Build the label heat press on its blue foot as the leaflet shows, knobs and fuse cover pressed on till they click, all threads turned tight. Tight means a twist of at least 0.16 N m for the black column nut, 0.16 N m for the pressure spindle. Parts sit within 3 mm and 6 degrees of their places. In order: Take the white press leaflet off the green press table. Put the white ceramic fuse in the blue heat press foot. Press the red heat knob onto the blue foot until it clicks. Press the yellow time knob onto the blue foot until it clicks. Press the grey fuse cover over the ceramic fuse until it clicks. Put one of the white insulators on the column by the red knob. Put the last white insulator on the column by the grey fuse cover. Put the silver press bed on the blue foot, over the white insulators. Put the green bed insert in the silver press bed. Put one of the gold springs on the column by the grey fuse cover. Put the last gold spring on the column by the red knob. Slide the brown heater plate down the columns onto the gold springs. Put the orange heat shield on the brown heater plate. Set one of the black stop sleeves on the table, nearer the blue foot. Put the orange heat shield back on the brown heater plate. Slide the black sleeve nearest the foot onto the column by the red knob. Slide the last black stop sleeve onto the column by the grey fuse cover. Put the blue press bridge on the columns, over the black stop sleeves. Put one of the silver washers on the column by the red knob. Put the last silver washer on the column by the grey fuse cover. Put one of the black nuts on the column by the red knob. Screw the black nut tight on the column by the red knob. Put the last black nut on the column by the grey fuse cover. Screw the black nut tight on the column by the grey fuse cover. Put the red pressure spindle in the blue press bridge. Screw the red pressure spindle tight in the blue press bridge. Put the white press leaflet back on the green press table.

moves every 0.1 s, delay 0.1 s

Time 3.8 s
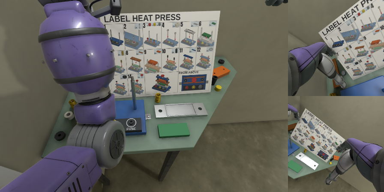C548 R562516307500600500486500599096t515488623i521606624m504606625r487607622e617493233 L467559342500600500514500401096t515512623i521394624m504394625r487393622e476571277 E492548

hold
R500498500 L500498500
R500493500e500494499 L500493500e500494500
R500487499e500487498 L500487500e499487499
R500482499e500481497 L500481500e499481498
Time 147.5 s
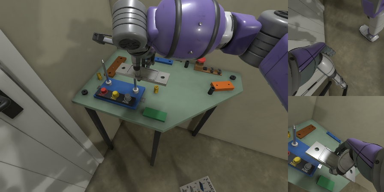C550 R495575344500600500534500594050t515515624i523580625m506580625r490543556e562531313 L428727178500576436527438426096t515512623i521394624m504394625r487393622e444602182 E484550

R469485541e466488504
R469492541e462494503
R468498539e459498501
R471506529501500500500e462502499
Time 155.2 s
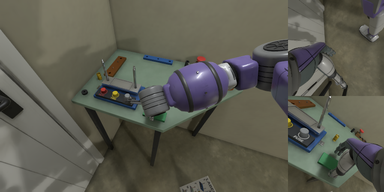C550 R512619327500600500535500594064t515507625i523586626m506585625r490540566e575547308 L428727178500576436527438426096t515512623i521394624m504394625r487393622e444602182 E484550

R500509499t500515499i500493500m500493499r500500498
R500516500t500502500i500499500m500498500r500499500e495505500
R500512500t500497500m500501500
Rr500500501
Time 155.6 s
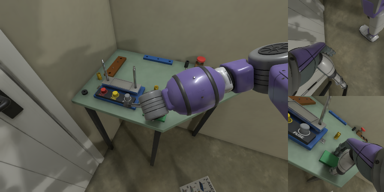C550 R512623327500600500535500594056t515513625i523584626m506582625r490540566e573548308 L428727178500576436527438426096t515512623i521394624m504394625r487393622e444602182 E484550

Rm500502500
hold
Rt500503500i500498500m500497500
Rt500509500i500492500m500491500
Rt500512500i500488500m500488500
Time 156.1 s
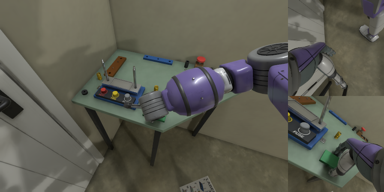C550 R512623327499600500535500594057t515511625i523583626m506583625r490540566e574548308 L428727178500576436527438426096t515512623i521394624m504394625r487393622e444602182 E484550

Rt500502500i500499500m500499500
Rt500510498i500496499m500496499r500500498
Rt501519496i499493498m500492497r500500497
Rt502526493i499486497m500487496r500500497
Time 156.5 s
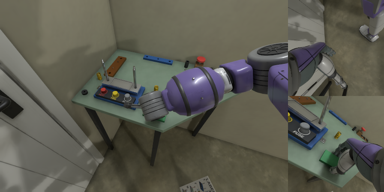C550 R512623327499600500535500594040t515521624i523576625m506576625r490540564e574548308 L428727178500576436527438426096t515512623i521394624m504394625r487393622e444602182 E484550

Rt502523494i499488498m500487496r500500497
Rt502523494i499487498m500486497r500500497
Rr500500497
Rr500500497
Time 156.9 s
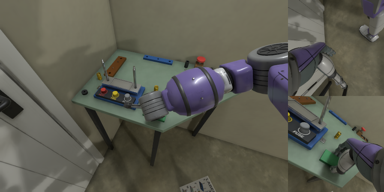C550 R512623327499600500535500594039t516521624i523574625m507574625r490540561e574548308 L428727178500576436527438426096t515512623i521394624m504394625r487393622e444602182 E484550

R500499500t501524494m499487496r500501497
R501491500
R503482499t501523494i499489498m499488496r500501498
R508476497t501522494i499490498r500501498
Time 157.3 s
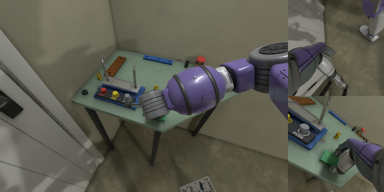C550 R512621326499600500535500594039t515521624i523574625m506574625r490541558e574548308 L428727178500576436527438426096t515512623i521394624m504394625r487393622e444602182 E484550

R512474495t501521495m500489497
R508473494r500501499
R498472496e500485502
R483472499e485484509
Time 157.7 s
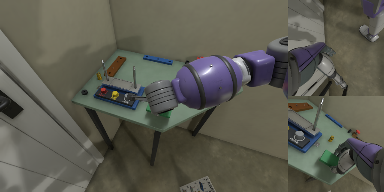C550 R515608324499600500535500594039t515521624i523574625m506574625r490543556e579541307 L428727178500576436527438426096t515512623i521394624m504394625r487393622e444602183 E484550

R469474502
R457478507
R452483512
R450490516
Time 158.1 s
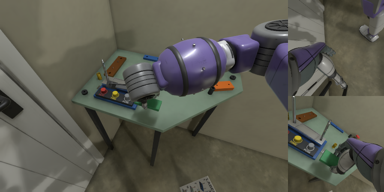C550 R499599327500600500535500594039t515521624i523574625m506574625r490543556e564538313 L428727178500576436527438426096t515512623i521394624m504394625r487393622e444602182 E484550

R450495520e453497506
R452499525e455497503
R457502531e460500500
R464507539e465504498
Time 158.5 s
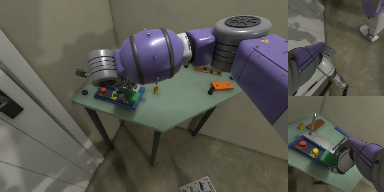C550 R481598336500600499535501594039t515521624i523574625m506574625r490543556e549537314 L428727178500576436527438426096t515512623i521394624m504394625r487393622e444602182 E484550

R472511544501499501500e469506497
R485514546e480507496
R496515545e487507497
R505513538
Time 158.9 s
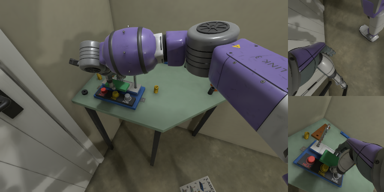C550 R471603354500600499535501594039t515521624i523574625m506574625r490543556e535540313 L428727178500577436527438426096t515512623i521394624m504394625r487393622e444602182 E484550

R508511530
R506505517
R503502506
hold
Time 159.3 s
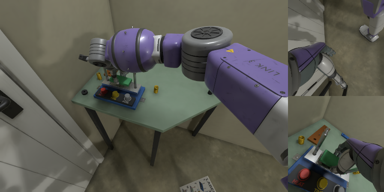C550 R472607364499600499534501594039t515521624i523574625m506574625r490543556e533542312 L428727178500576436527438426096t515512623i521394624m504394625r487393622e444602182 E484550

hold
hold
hold
R500504501497499498500
R499508501493499497500
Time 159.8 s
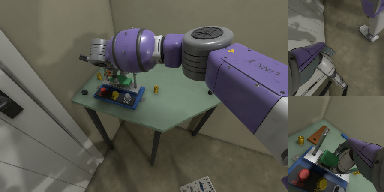C550 R473607364500600498534502594039t515521624i523574625m506574625r490543556e532542312 L428727178500576436527438426096t515512623i521394624m504394625r487393622e444602182 E484550

R498508500493499497500
R499505501495500498500
hold
R500501502
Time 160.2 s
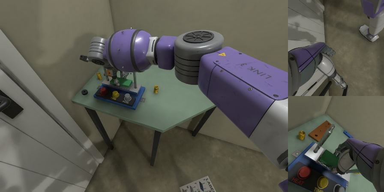C550 R472610364503599490534508594039t515521624i523574625m506574625r490543556e528543311 L428727178500576436527438426096t515512623i521394624m504394625r487393622e444602182 E484550

R499501503501500500500
R498501503502500501500
R499501502505500501500t501521495i500491499r500501500
R500502500506500502500
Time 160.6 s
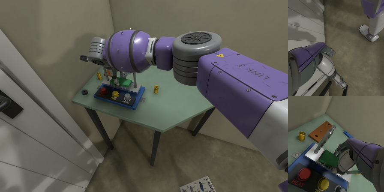C550 R472610365503600494534505594039t515520624i523574625m506574625r490543556e528544311 L428727178500576436527438426096t515512623i521394624m504394625r487393622e444602182 E484550

R501503499506500502500
R501503499505500501500t501520495i500492498m499491497
R501502499t501519496i499493499
R501501499t501518496m500492497
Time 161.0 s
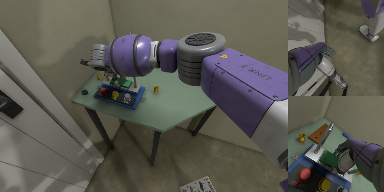C550 R472611365501600500534499594039t515520624i524574625m506574625r490544556e531545311 L428727178500576436527438426096t515512623i521394624m504394625r487393622e444602182 E484550

R501501499t501519496m500491497
Rt501520495i500492498m500490497
Rt501521495i500490498m500489497
Rt501522495
Rt501517496i499492499m500491498
Rt500506499i499498500m500497499
Rt500499500i500501500m500501500
Rt500499500i500501500
Rt500498500i500502500m500502500
Rt500498500i500502500m500503500
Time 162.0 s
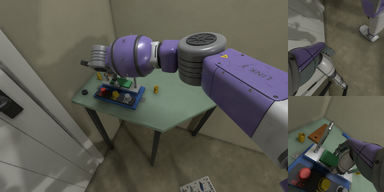C550 R472611365501600500534499594043t516518624i524576625m507575625r490544556e531545312 L428727178500576436527438426096t515512623i521394624m504394625r487393622e444602182 E484550

Rt500494500i500506500m500507500r500499501
R500500500t500492500i500507500m500508500r500498505
Ri500505500m500505500r500499505
Rr500499505
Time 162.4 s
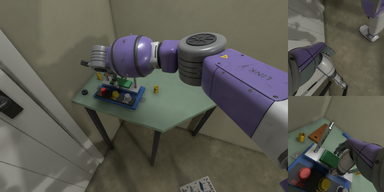C550 R472612364501600500534499594057t515511624i524583625m507583625r490542560e531545311 L428727178500576436527438426096t515512623i521394624m504394625r487393622e444602182 E484550

Rr500499505
Rr500499504
Rr500499503
hold
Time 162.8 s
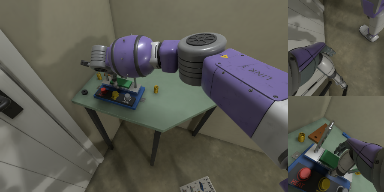C550 R472611365501600500534499594059t515510624i524583625m507583625r490541565e531545311 L428727178500576436527438426096t515512623i521394624m504394625r487393622e444602182 E484550

R500497500
R501485500500499501500
R502474500500497501500e511483505
R502479500
hold
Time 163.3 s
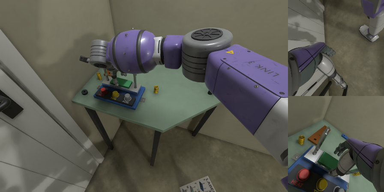C550 R473604365500600501531499595059t515510624i524583625m507583625r490540566e534540313 L428727178500576436527438426096t515512623i521394624m504394625r487393622e444602182 E484550

hold
hold
R500500500i500502500m500499500
Rt500495501i498507501m499489497
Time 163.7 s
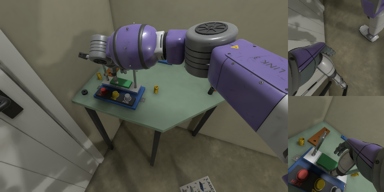C550 R473604365500600500531500595059t515510624i524583625m507583625r490540566e534540313 L428727178500576436527438426096t515512623i521394624m504394625r487393622e444602182 E484550

Rt500487501i495515501m498468479
Rt500482499i494518499m499463461
Rt500484498i494514497m501475457
Rm501491475
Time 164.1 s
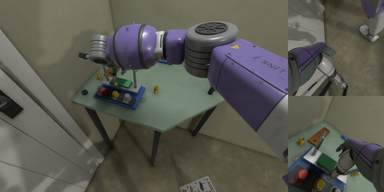C550 R473604365500600500531500595065t515495625i519601626m505547595r490540566e534540313 L428727178500576436527438426096t515512623i521394624m504394625r487393622e444602182 E484550

Ri498503499m501498491
Rm500500495
hold
R502488500501498501500t499505501i499495501
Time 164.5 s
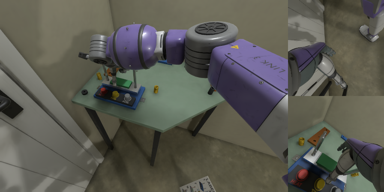C550 R473604365500600500531500595072t515488623i516606624m506543576r490540566e534540313 L428727178500576436527438426096t515512623i521394624m504394625r487393622e444602182 E484550

R505468500501495503500t499511501i499489501
R509452501501492504500t500515501i500489501
R512447501501490504500t500513500i500488500e531471504
R516450501500488504500t500512500i500487500e536472501
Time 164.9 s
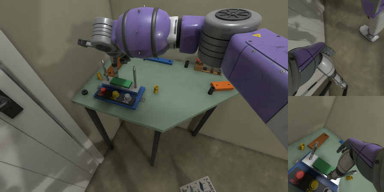C550 R475589365496600502523499597053t515501624i515594625m506544574r490540566e542534314 L428727178500576436527438426096t515512623i521394624m504394625r487393622e444602182 E484550

R521453501500487505500t500513500i500487500e542478498
R527459502500485507500t500514500i500487500e549485495
R530472502500484507500t500503500i500497500
R533486503499484507500t501509499i501490499m500500498r500500499
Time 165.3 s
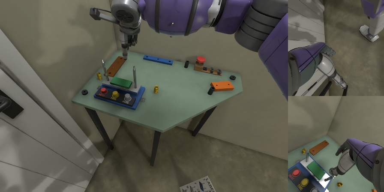C550 R486570365486599501500499600029t515517624i515577625m506544574r490540566e564525313 L428727178500576436527438426096t515512623i521394624m504394625r487393622e444602183 E484550

R535498503499483507500t500501500i500496500m501500500r500500501
R535512503498483507500t500503500m500500501
R537522504498483507500t500504500i500496500m500500501r500500501
R536531504498483507500t501515497i501485497m500500497r500500497e535517482
